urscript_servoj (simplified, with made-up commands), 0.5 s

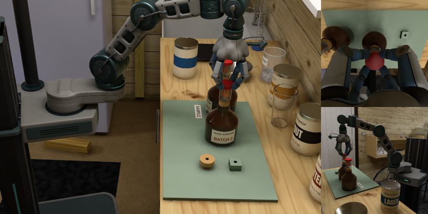R joints 7 31 27 55 -1 98 112, 564 -285 238, 0 -1 -100, -86 -51 0, 39, tips 0 -28 156, 29 0 157, 0 30 156, -29 0 156. Torso joints 594. Base. Camera 31 -1419 938, 22 81 -55, 97 -25 3
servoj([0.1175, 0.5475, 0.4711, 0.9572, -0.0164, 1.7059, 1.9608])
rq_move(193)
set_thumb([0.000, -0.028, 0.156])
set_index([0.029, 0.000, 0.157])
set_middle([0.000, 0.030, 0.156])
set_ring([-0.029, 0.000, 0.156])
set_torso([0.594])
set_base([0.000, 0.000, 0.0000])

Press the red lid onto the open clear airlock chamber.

servoj([0.1220, 0.5405, 0.4737, 0.9500, -0.0047, 1.7118, 1.9522])
rq_move(191)
set_thumb([0.000, -0.030, 0.156])
set_index([0.031, 0.000, 0.157])
set_middle([0.000, 0.033, 0.157])
set_ring([-0.032, 0.000, 0.156])
set_base([0.000, 0.000, 0.0001])
